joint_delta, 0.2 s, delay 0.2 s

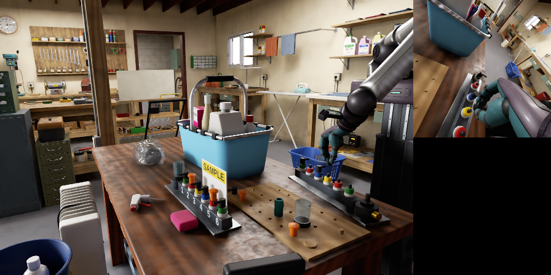R joints -58 71 -41 112 25 38 115, 372 17 136, 0 0 -100, -32 -95 0, 12, tips 15 33 124, 24 59 125, 7 60 125, -10 42 56, -22 42 51. Torso joints 845. Base. Camera 1165 652 435, -44 -87 -22, -89 45 -3

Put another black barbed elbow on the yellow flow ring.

R505511507493504494502488t501511497i499496498m500494498r500500500l501499501 B500500500
